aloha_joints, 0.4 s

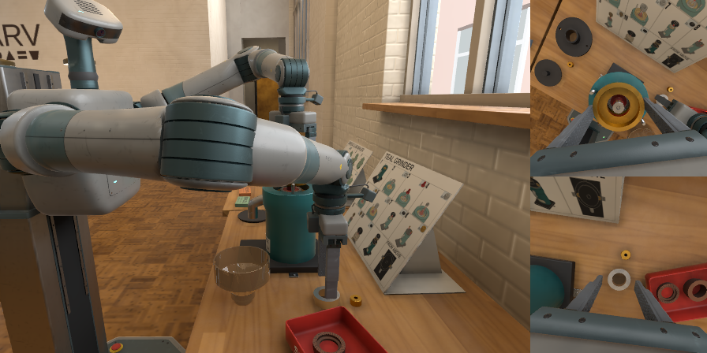R joints 95 35 -107 96 92 -75 59, 636 -196 53, 0 1 -100, 1 -100 -1, 74. L joints 117 15 -107 96 -65 79 -64, 571 8 247, -1 0 -100, 65 -76 -1, 111. Torso joints 604. Base. Camera 508 -823 449, -1 97 -24, 100 0 -2
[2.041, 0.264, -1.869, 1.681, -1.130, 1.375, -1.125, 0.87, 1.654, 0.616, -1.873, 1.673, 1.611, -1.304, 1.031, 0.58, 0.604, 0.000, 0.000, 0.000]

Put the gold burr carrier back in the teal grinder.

[2.029, 0.264, -1.880, 1.689, -1.144, 1.358, -1.120, 0.80, 1.654, 0.616, -1.873, 1.673, 1.610, -1.304, 1.032, 0.58, 0.604, 0.000, 0.000, 0.000]
